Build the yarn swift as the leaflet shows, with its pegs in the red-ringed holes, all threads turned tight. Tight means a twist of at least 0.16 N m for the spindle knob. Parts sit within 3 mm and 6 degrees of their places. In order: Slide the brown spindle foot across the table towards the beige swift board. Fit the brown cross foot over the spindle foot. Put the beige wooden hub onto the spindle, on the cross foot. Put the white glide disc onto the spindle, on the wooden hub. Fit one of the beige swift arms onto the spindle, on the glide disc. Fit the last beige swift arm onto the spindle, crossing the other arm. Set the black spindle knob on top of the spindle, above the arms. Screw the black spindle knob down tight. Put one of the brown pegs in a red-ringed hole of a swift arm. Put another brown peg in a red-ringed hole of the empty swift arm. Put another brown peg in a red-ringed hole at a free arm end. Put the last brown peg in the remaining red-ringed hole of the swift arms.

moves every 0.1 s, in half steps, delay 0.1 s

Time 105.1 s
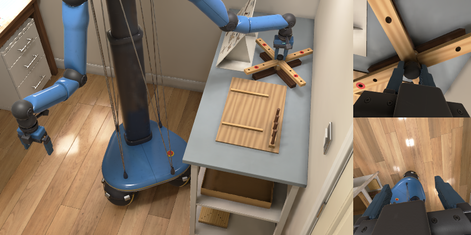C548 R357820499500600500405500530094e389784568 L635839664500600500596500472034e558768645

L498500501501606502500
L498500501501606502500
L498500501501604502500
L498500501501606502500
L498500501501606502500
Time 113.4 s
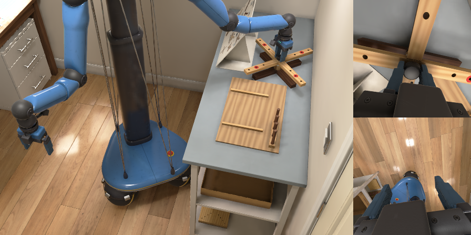C548 R358820499500600500405500530094e389784568 L635840664500600500536500407034e558767645

L498500501500602500500
L498500501500602500500
L498500501500602500500
L498500501500602500500
L498500501500602500500
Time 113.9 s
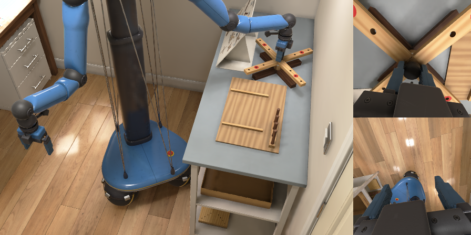C548 R358820499500600500405500530094e389784568 L635840664500600500442500418034e559767646

L500500500500602500500
L500500500500600500500
L498500501500586500500
L498500501500566500500
L498502501500552500500
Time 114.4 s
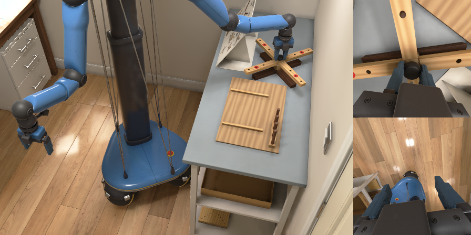C548 R358820499500600500405500530094e389784568 L635840664500600500400500498034e559767645

L498504501500542500500
L498508501500540500500
L500510500500540500500
L500512500500538500500
L498512501500538500500
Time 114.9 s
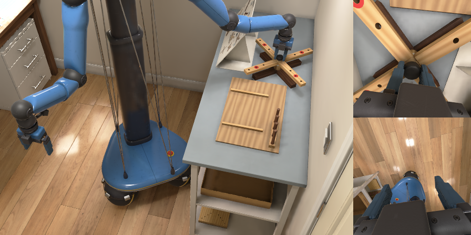C548 R357820498500600500405500530094e389784568 L635840664500600500408500540034e559767646

L498512501500540500500
L498512501500540500500
L498510501500528500500
L498510501
hold
